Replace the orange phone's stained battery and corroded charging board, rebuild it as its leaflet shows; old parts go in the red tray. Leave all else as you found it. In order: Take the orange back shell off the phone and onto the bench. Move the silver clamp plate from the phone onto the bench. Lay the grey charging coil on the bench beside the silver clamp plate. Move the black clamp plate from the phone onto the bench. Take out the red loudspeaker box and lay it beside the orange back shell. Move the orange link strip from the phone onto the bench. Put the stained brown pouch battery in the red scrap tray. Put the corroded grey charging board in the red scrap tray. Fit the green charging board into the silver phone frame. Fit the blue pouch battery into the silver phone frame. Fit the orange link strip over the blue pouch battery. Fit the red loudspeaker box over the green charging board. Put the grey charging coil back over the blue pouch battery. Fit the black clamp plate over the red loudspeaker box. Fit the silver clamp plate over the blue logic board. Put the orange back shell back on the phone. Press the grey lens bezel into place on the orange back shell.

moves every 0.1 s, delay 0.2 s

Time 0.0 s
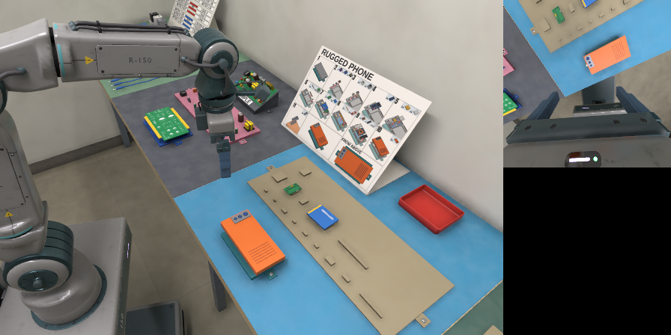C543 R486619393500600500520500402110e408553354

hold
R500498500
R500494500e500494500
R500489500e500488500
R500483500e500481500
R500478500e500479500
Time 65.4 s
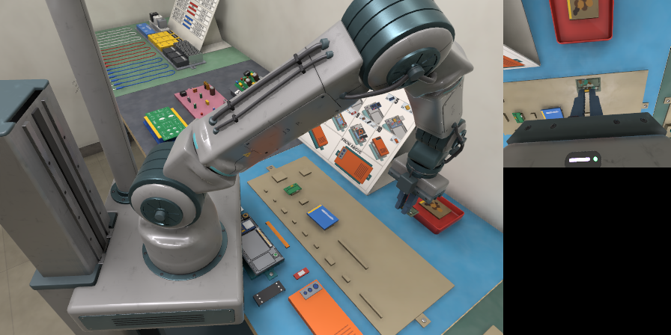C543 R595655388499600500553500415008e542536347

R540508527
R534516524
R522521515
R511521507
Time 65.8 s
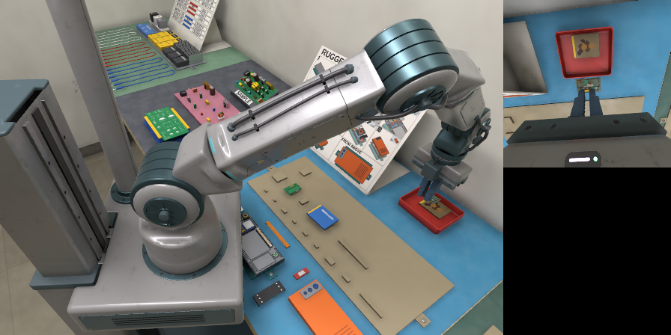C543 R614658400499600500553500415008e554553356

R503513501
R500505500
R499501500500501500500
hold
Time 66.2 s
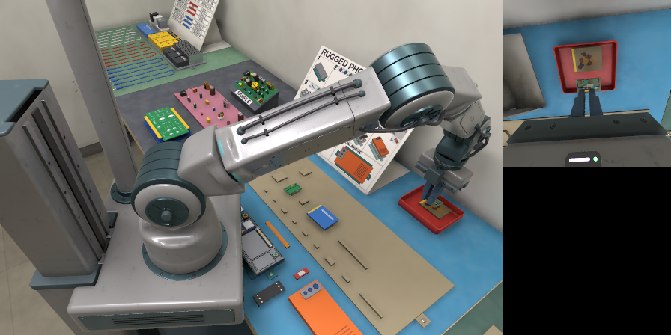C543 R617663402500600500553500415008e556559358

R500500500
R500501500
R500508500
R499517500
R499524500
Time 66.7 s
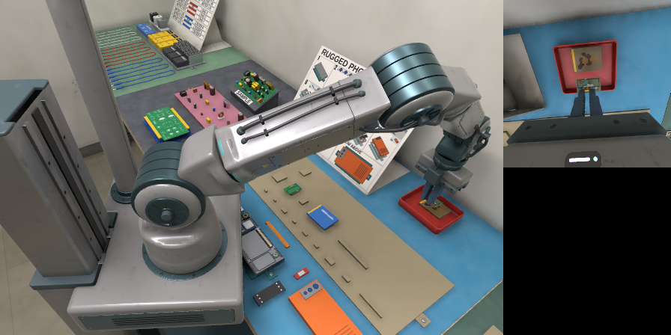C543 R617664402500600500552500414008e556559358

R499526500
R500522500
R500516500
R500510500
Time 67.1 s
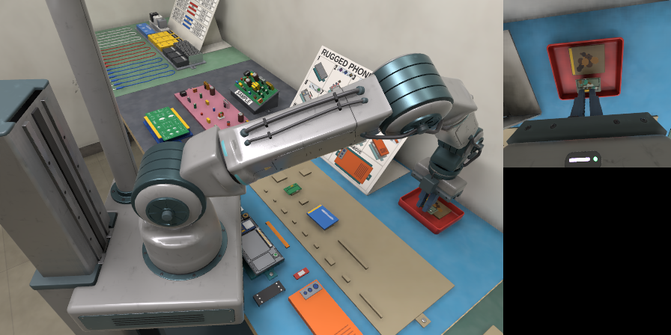C543 R616673402499600499552500415008e559565360

R500507499
R500505499
R500504499
hold
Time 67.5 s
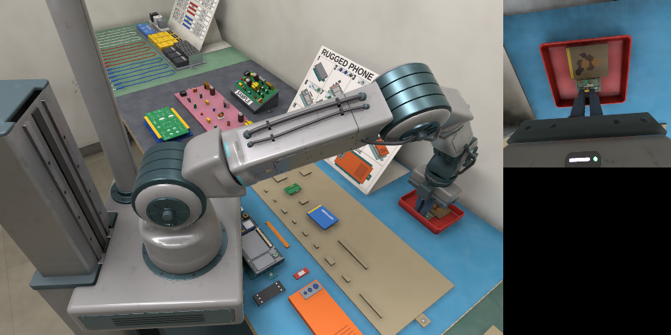C543 R616677402500600500552500415008e559567360

hold
R500502500
R500501500500500500514
R500501500500500500506
R499499499
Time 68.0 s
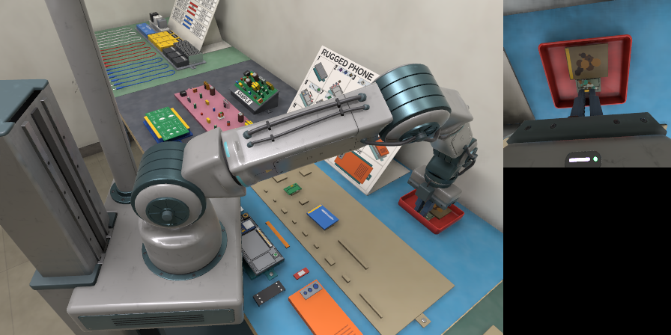C543 R617678402500600500552500415010e559567360

R499491499
R500479499
R500467500
R497461498
